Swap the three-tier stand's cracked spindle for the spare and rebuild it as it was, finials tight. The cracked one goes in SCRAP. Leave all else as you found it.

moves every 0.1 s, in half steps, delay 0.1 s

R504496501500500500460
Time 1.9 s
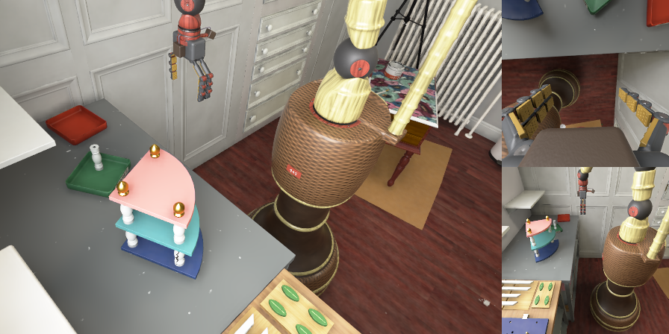C544 R476660490500600500427500568132e552518489

R503496495500506500460
R501494488500514500460
R499488471500530500500
R497482454500550500500
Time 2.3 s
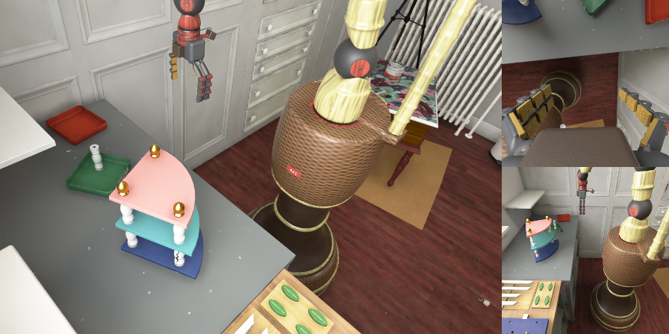C544 R476660488500600500431500573131e552518489

R495478435500570500460
R492476420500586502460
R490472413500596502460
R490470411498600500460
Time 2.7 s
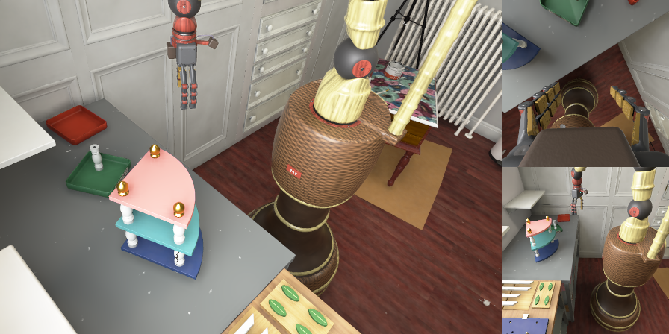C544 R474656475500600501475499597101e553518484

R490472411498600500460
R490474411498600500460
R493474410498600500465
R492470412498602500500
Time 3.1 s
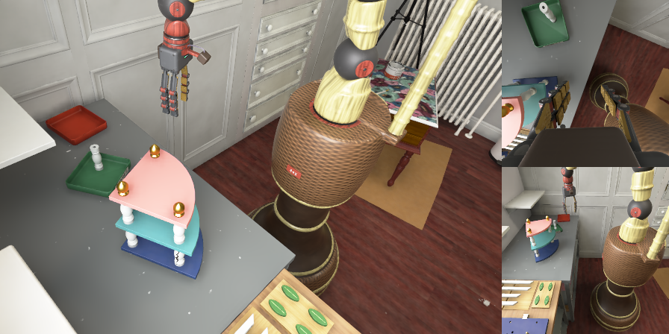C544 R472651457500600501543499590064e553518478

R492470412498602501500
R492472412498602501500
R492474412498602500500
R490472413498602500500
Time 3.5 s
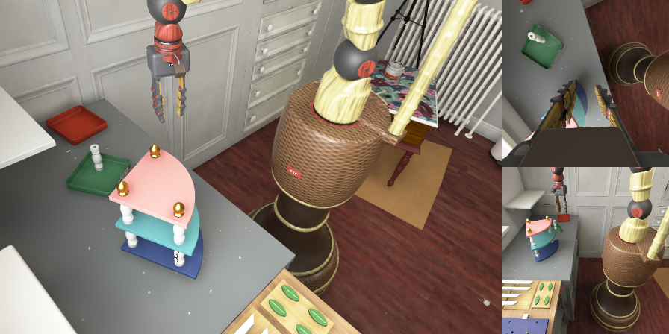C544 R470646439500600501591500541043e552518471

R490472413500602500500
R492472414500602500500
R494474421500594500500
R494476431498584501500
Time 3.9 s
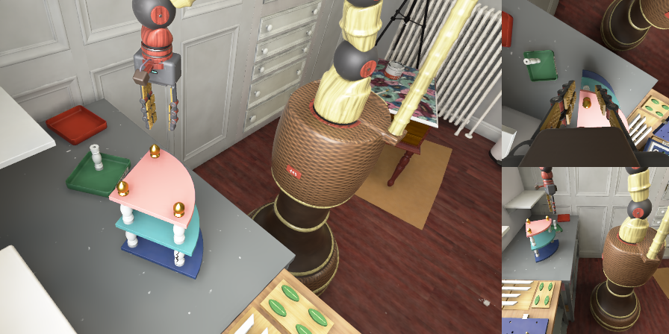C544 R467642421501600501596500472043e550521464

R495484445498568501500
R496490458498554501500
R498502473500534500500
R499510485500518500500
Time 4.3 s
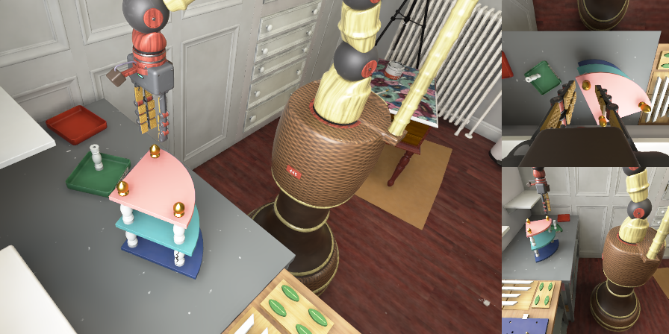C544 R466639411500600500575500433043e548523459

R501510496
hold
hold
R503496503
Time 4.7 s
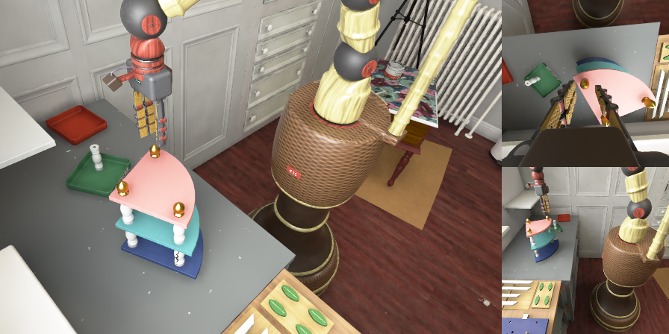C544 R465641409500600501571500430043e547524458

hold
hold
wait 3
R504494501
hold
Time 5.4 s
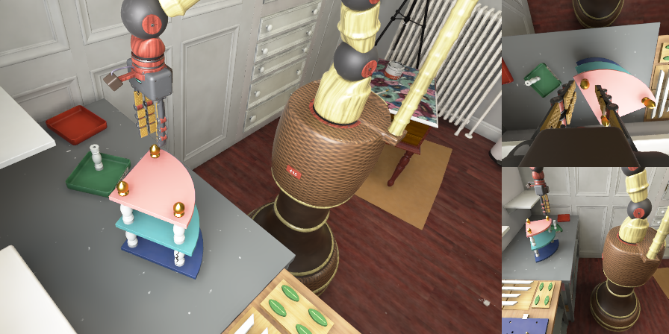C544 R465641410500600501572500430043e547524458

R503494503
R503496503
hold
hold
R502504500
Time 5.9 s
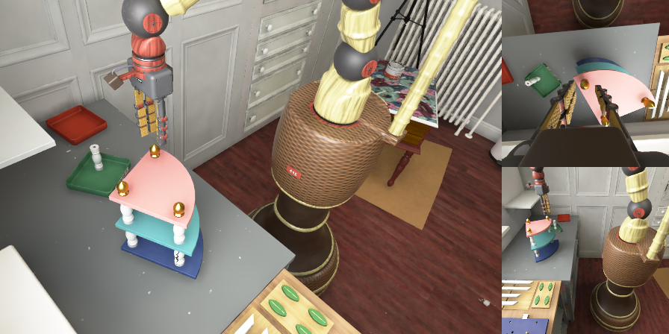C544 R466641410500600501572500430043e547524458

R500514500498502500500
R498530501
R498542501
R500544502
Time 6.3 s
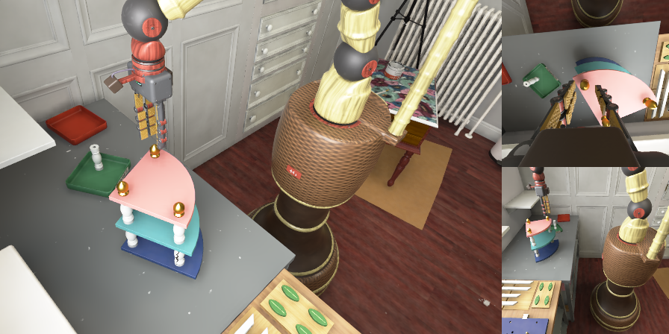C544 R465644410501600500571499429043e546525457

R501536502
R501522502
R504514501
hold
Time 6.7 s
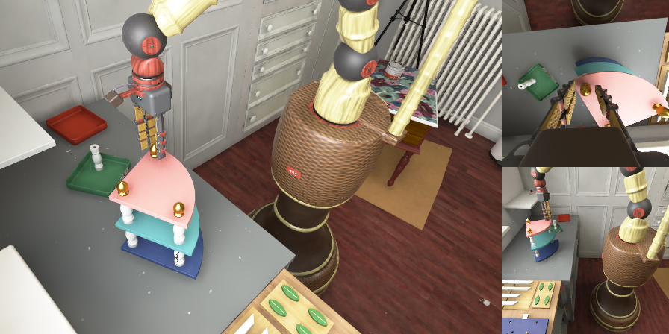C544 R465652410501600500571499430043e543528456

R502500500
hold
hold
hold
R504496501500500500460
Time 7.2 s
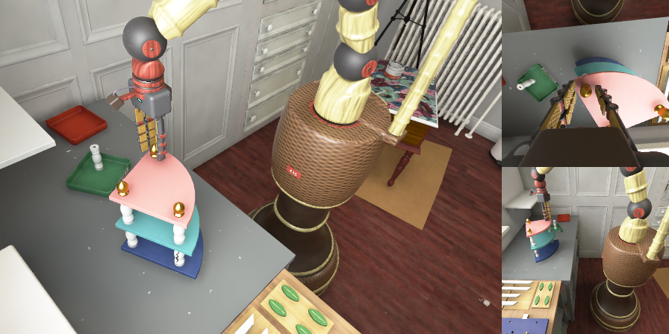C544 R465653410501600500571499430043e542528456

R504496501500500500460
R504498501500500500460
hold
R502498500500500500460
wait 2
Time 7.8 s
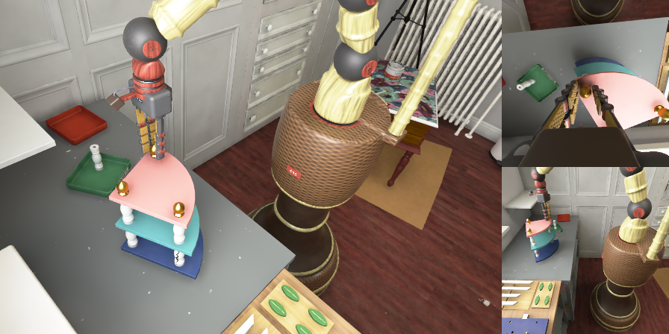C544 R465653410501600500571499430027e542528456

hold
hold
hold
hold
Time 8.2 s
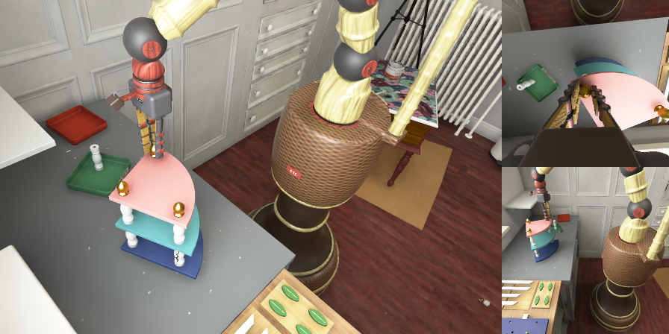C544 R465653410501600500571499429022e542528456

hold
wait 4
R501498502500498500500
R502504500500496500500
R500508498500486500500
